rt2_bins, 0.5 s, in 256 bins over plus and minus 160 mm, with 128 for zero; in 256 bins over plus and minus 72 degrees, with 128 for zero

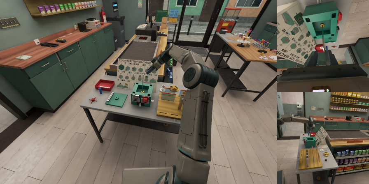R 748 51 289, 19 59 -78, -95 31 0, 34. Base. Head -1 41. Camera 7 148 734, 75 -2 -66, -3 -100 0

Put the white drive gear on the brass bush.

0 128 128 128 128 128 128 175 189 128 128 128 128
